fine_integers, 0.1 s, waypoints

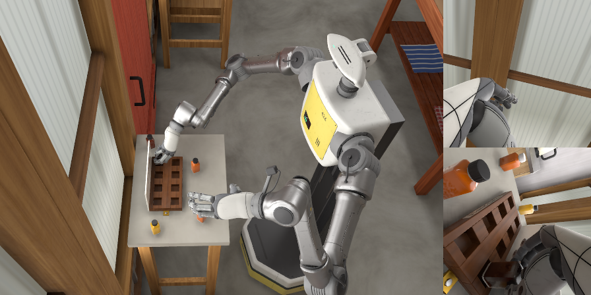R 686 -213 85, 63 -14 -76, 21 98 0, 26, tips 15 29 134, 26 71 135, 7 71 135, -11 47 60. L 585 280 610, 20 -73 -66, -98 -18 -9, 104, tips 9 10 133, 25 -112 135, 7 -113 135, -11 -113 131. Camera 755 815 1640, -18 -54 -82, -97 25 5
68560,-21343,8473,2523,24291,-959,2586,1506,2916,13388,2604,7096,13511,724,7149,13543,-1077,4711,6023,58534,28030,61037,18907,-16404,9471,10370,877,987,13311,2492,-11248,13484,651,-11252,13532,-1136,-11321,13130

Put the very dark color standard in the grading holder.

68601,-21321,8445,2440,24241,-923,1148,1708,5426,12584,2421,5899,13132,624,5749,13043,-1076,4719,6025,58650,28075,60987,18901,-16411,9476,10370,877,987,13310,2493,-11248,13484,651,-11251,13532,-1136,-11321,13130
